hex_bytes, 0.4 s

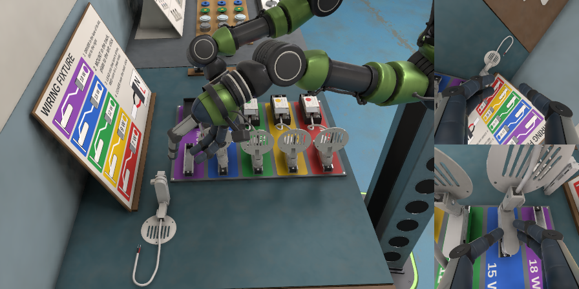R -9 696 747, -11 79 -60, -98 -17 -5, 16, tips 0 -13 141, 12 19 147, -12 22 147. L -73 514 521, -53 84 -13, -69 -52 -50, 40, tips 0 29 145, 12 -28 146, -12 -28 146. Base. Camera 764, -2 69 73, 100 3 0

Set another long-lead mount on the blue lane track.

7FC7CE7FC68179E7A8FE4800800800800800800800800800800800800800800800AEF800800800800800800800800800800800800
